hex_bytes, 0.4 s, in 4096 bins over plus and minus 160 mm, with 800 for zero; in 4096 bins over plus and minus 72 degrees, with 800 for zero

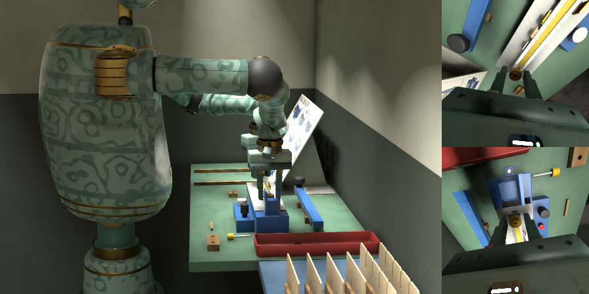R 123 507 1727, -1 100 -1, -99 -1 -10, 35. L 114 508 1965, 0 100 0, -91 0 -41, 35. Base. Camera 1425, 0 21 98, 100 1 0

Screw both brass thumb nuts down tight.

80B80780580D7FE24BADB8027FF8018047FC24FAF0800800800
